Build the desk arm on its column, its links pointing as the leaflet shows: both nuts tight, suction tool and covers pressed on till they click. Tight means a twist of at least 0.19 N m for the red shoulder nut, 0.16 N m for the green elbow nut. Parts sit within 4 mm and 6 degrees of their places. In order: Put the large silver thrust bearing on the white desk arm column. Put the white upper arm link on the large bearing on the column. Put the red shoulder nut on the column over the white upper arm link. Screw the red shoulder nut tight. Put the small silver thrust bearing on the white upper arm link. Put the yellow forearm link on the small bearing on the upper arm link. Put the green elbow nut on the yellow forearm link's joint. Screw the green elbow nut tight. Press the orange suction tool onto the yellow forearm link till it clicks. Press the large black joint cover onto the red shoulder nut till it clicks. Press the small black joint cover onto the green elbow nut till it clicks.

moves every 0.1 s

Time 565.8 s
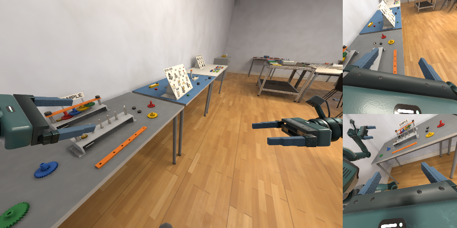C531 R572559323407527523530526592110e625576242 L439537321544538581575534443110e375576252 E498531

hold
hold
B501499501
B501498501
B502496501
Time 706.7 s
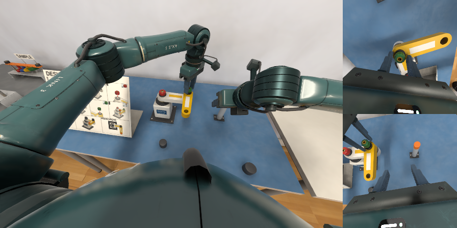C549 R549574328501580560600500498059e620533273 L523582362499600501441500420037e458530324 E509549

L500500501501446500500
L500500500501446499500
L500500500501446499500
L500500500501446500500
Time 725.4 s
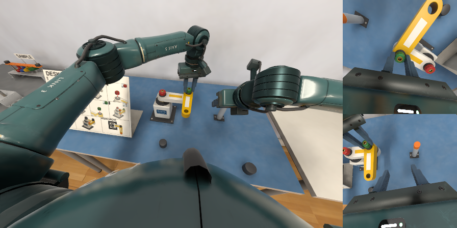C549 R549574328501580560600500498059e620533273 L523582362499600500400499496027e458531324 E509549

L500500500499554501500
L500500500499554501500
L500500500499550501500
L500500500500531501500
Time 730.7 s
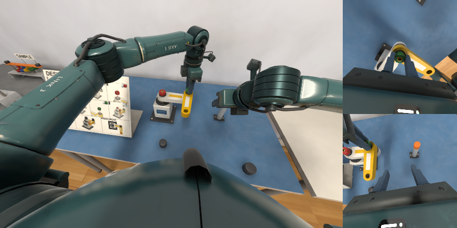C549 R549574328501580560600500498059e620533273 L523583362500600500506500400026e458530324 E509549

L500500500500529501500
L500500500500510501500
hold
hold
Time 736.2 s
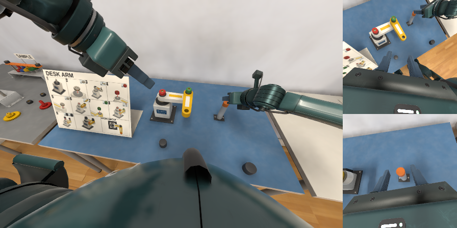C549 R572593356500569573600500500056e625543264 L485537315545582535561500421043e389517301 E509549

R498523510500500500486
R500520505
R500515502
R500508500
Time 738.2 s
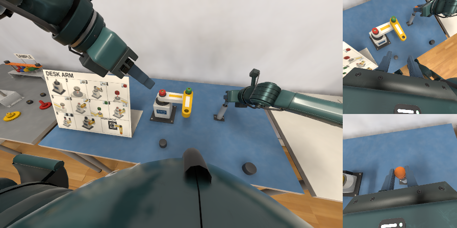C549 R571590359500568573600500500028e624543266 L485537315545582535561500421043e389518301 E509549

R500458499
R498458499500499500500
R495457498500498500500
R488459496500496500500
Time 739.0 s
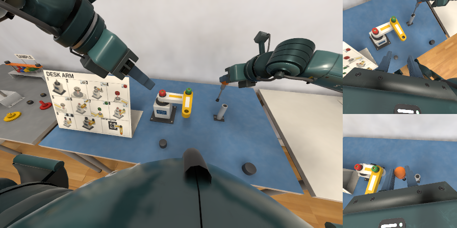C549 R552562352483568571597500524028e623530269 L485538315545582535561500421043e389517301 E509549

R450485481500482500500e491493513
R450484481500482500500e489492515
R449485480501482501500e487492516
R450486480501482501500
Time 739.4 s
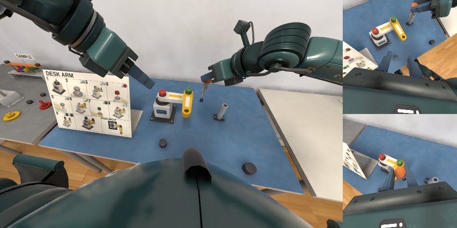C549 R530555343464567565587500549028e618527275 L485537315545582535561500421043e389518301 E509549

R454490481500483500500
R461495484500485500500
R474503490500490500500
R488509495500496500500
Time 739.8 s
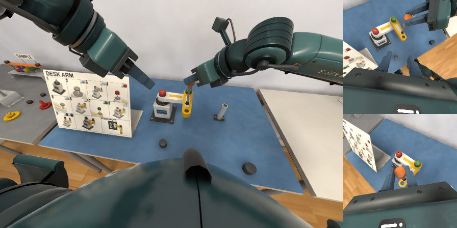C549 R516554338453567557577500564028e612526282 L485537315545582535561500421043e389518301 E509549

R496507498
hold
hold
R502501493
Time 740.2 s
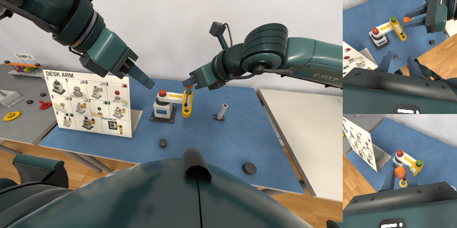C549 R515555337453567557577500564028e612527282 L485537315545582535561500421043e389518301 E509549

R503503487
R502505489
R501507495
R501506498 L500500500
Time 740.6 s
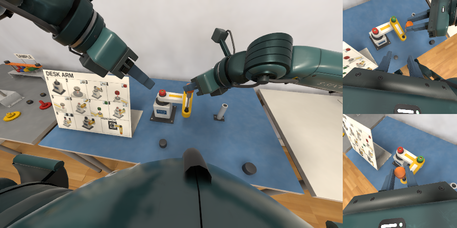C549 R516558333453567557577500564028e613528281 L485537315545582535561500421043e389518301 E509549

hold
R500500500
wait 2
R500501500
R500502500
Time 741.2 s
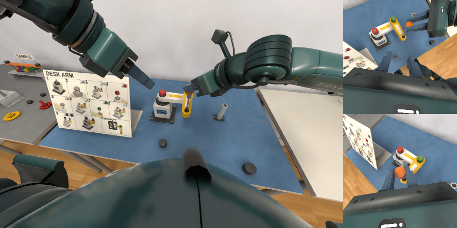C549 R516558333453567557577500564028e613528281 L485537315545582535561500421043e389518301 E509549

R500504500
R500506500501500501500
R500506500
R500506500500500500500
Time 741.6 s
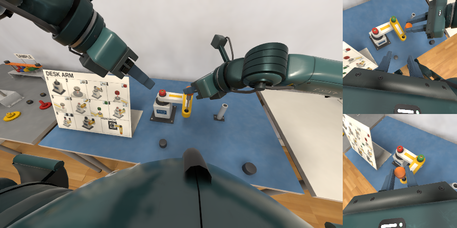C549 R516560333452567557577500564028e614530281 L485537315545582535561500421043e389518301 E509549

hold
hold
hold
R500510500e502502499
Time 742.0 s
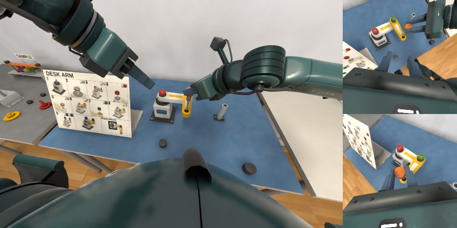C549 R516561333452567557577500564028e614530281 L485537315545582535561500421043e389518301 E509549

R499521500
R500528501
R500529501
R500523501
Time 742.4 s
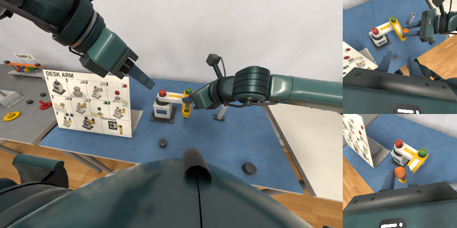C549 R515572333452567557577500564028e614536281 L485537315545582535561500421043e389518301 E509549

R500514500
R500506500
hold
R500500500
hold
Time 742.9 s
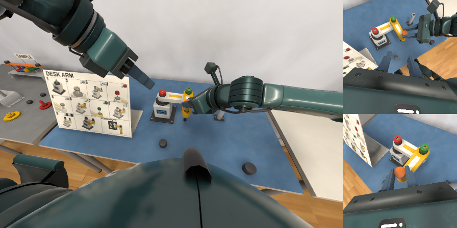C549 R515576333452567557577500564028e614539281 L485537315545582535561500421043e389518301 E509549

hold
R500500499
R500501499
R500503499
R500505500
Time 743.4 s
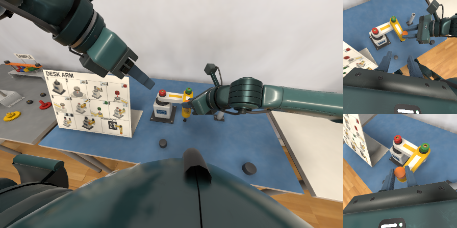C549 R515577333452567557577500564028e614539281 L485537315545582535561500421043e389518301 E509549

R500506500
R500506500
R500504500
hold
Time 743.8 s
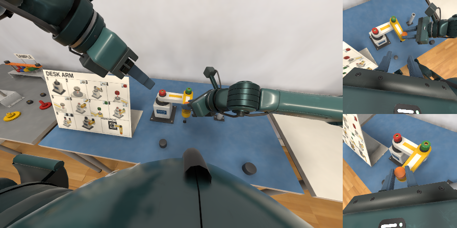C549 R515579333452567557577500564028e614541281 L485537315545582535561500421043e389518301 E509549

hold
R500504500
R499507500
R499509500e499501501
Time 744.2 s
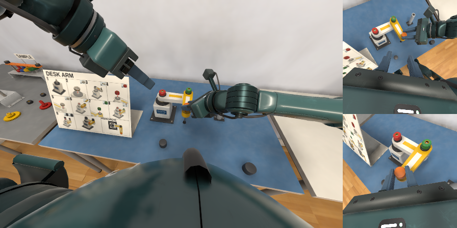C549 R515581333452567557577500564028e614542281 L485537315545582535561500421043e389518301 E509549

R499509500e499501501
R500509500
R500508500
R500505500
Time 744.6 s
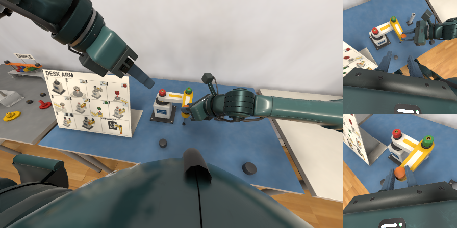C549 R515584333452566557576500564028e613543281 L485537315545582535561500421043e389517301 E509549

hold
hold
hold
R500500500500500500500
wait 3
R500501500500500500517
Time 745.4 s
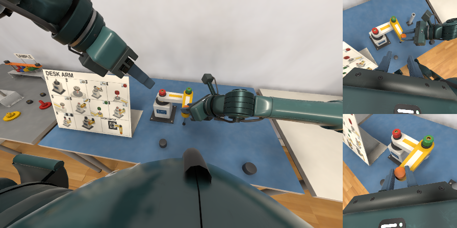C549 R515584333452566557577499564028e613543281 L485537315545582535561500421043e389517301 E509549

hold
hold
hold
hold
hold
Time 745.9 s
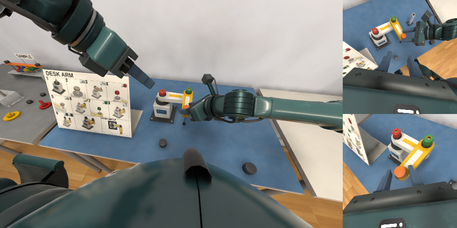C549 R515584333452566557577499564045e613543281 L485537315545582535561500421043e389517301 E509549

R501487501499500500500 L511508499500502500529
R506476503 L524517498500504499500
R522479512499503499500 L534525497500506499500
R537487521498506499500 L540529496501508499500
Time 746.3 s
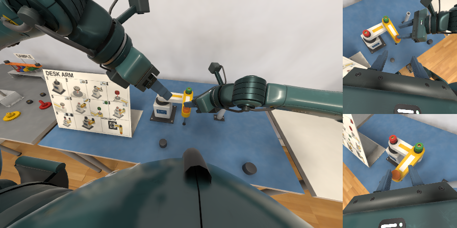C549 R519577335454567558578500563045e616538279 L494543314548582532556499417063e396518307 E509549

R545493525497506499500e518487479 L543531495501508499500
R547497526497506499500e516489481 L543533494500508499500
R548498527498507499500 L543533494500508498500
R548498527498507499500 L543533493501508498500e540513520
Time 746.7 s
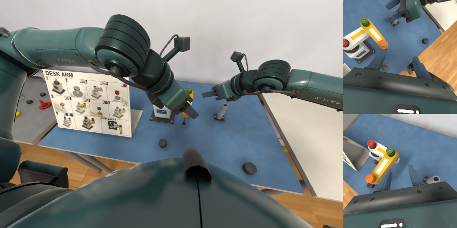C549 R542575348461571559584501554045e622534270 L515559311553581526545499411072e412523318 E509549

R548498527498507498500 L543533492501508498500
R547498526498507498500 L542533491501508498500
R548498526498507499500 L541534490500508498500
R547498526497507499500 L541533489500508499500
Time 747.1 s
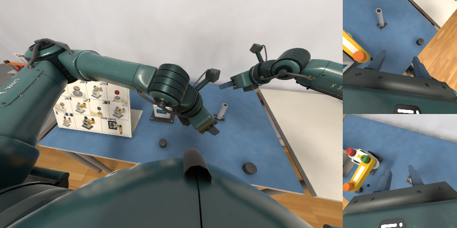C549 R563574359469573561590501545045e625534266 L533574307558579519533499406072e430531324 E509549

R544498524498507499500 L541534488501508499500e540521505
R537498521498506499500 L540534487501508498500e539520502
R528499515499504499500 L539534486501508498500
R517499510499503499500 L539535485501508498500
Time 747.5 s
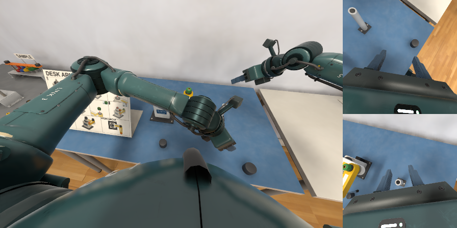C549 R578574367475575561593501538045e624534266 L551589301561578513522499402072e447541325 E509549

R509500505 L538535484500508498500
L538535483500508499500
L537534482501508499500e534520490
L536534481501508498500e534520487
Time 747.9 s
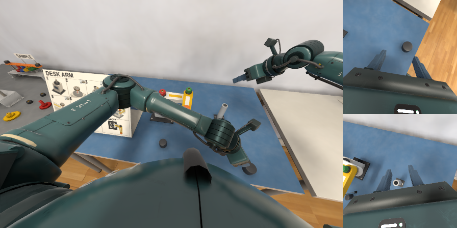C549 R579574368476576561593501537045e624533267 L566602294563577506511499401072e463551322 E509549

L533532482501508498500e530519486
L529529484500507499500
L521521489500505499500
L513513493
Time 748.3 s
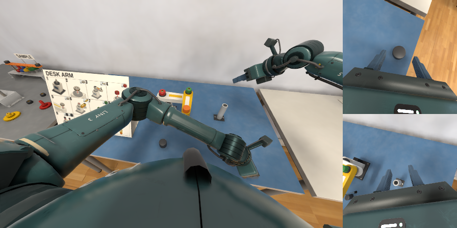C549 R579574368476576561593501537045e624533267 L578615286565576500501499400072e474558316 E509549

L507507497501501499500
hold
L500500501500500500500
hold
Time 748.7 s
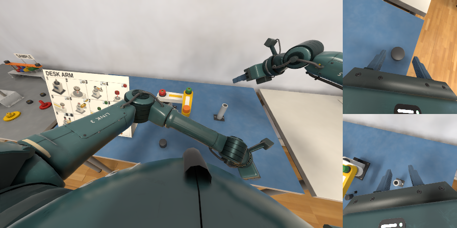C549 R579574368476576561593501537045e624533267 L580616286566576500500500400072e476559314 E509549

hold
L507506502
L514513503
L514518502
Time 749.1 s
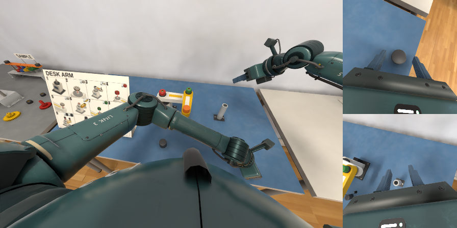C549 R579574368476576561593501537045e624533267 L583618286565576500500500400072e478561313 E509549

L509519501500500500486
L504517500
L501512500
L500507500
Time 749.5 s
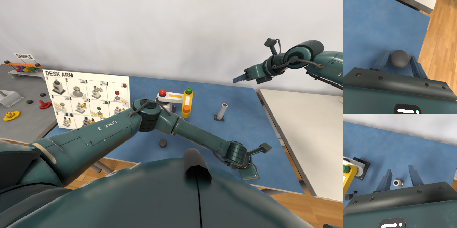C549 R579574368476576561593501537045e624533267 L585626287565576500500500400058e480565310 E509549

hold
hold
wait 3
L500500501500500500460
L500500501500500500460
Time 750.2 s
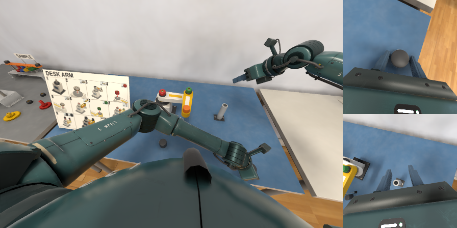C549 R579574368476576561593501537045e624533267 L585626287565576500500500400055e480565310 E509549

L500500500500500500460
L500500500500500500460
L500500500500500500490
L500500500500500500490
L500500500500500500490
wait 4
L500486500e501489505
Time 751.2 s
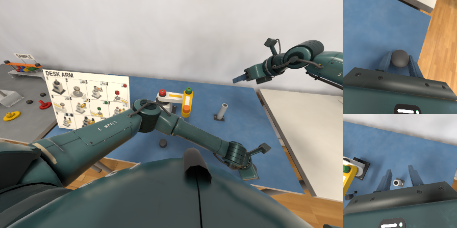C549 R579574368476576561593501537045e624533267 L585626287565576500500500400043e480565310 E509549

L500472500500499500500
L500461500500497500500
L500454502500493500500
L498450504500490501500
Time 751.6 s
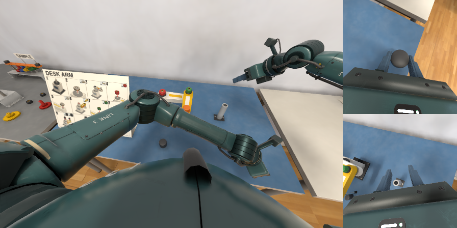C549 R579573368476576561593501537045e624533267 L585610287566575503506500400043e480557313 E509549

L494449507501487501500e501474507
L484455514501485500500e492476510
L474462521500484500500e481481513
L466470527500484500500e474486514
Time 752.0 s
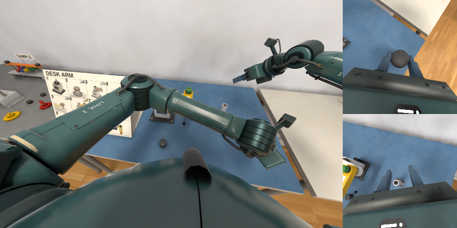C549 R579574368476576561593501537045e624533267 L578590293563576518527500404043e477547317 E509549

L461477530500485500500e469488514
L459482532500486500500e465489513
L459485532500487501500
L458486532500487501500
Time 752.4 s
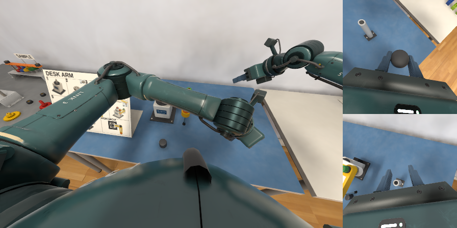C549 R579574368476576561593501537045e624533267 L563582305559575529545500411043e462542323 E509549

L458486532500487500500
L457485533500486500500
L457486532500486501500
L458486532501487501500
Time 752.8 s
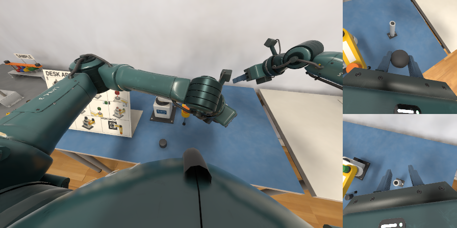C549 R579574368476576561593501537045e624534267 L545575319551575541562500422043e445539326 E509549

L458486532500487501500e464489498
L457485532500486500500e463487497
Re500501500 L457485531500487500500
L457485531500487501500
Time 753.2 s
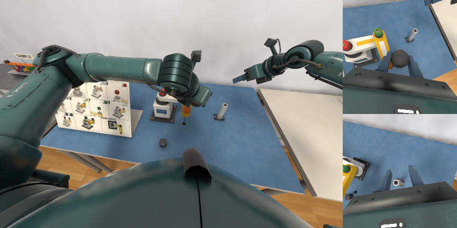C549 R579574368476576560593501537045e624533267 L524568335541576551578501437043e429534324 E509549

L457484531500486501500
L457488531500486500500
L457491532501486500500
L458504530501487501500
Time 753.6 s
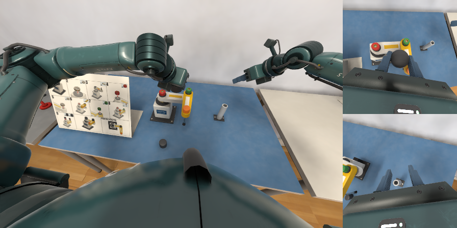C549 R579574368476576561593501537045e624534267 L505563349529575559589501455043e415533320 E509549

L463519526500489501500
L476532517500493500500
L489536507500497500500
L497530502501499500500
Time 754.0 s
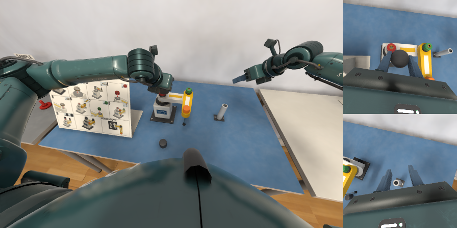C549 R579574368476576561593501537045e624534267 L494575357522576562594501465043e407539316 E509549

L500520500
L500509499500500500500
L500503499
hold
hold
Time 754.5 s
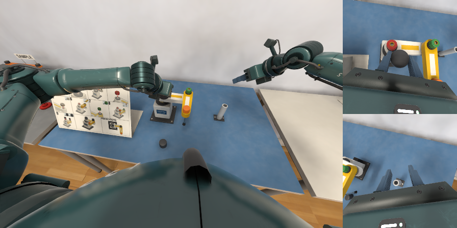C549 R579574368476576561593501537045e624534267 L494580357522575562594502465043e407542316 E509549

L498500511
L496500522
L495501527
L495502527e501497501
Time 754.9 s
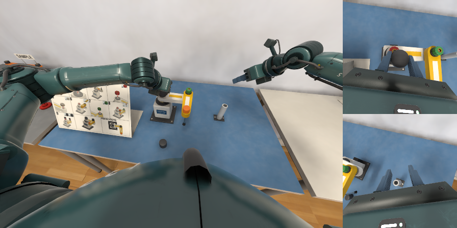C549 R579574368476576561593501537045e624534267 L492580364522576562594501465043e407542316 E509549

L496504520
L497506512
L498508505
L499510501
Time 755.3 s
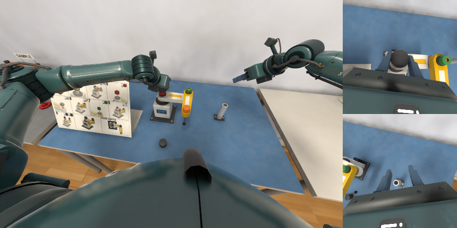C549 R579573368476576561593501537045e624533267 L491582371522575562594501465043e407542316 E509549

L500510500
L500509500
hold
L500502500
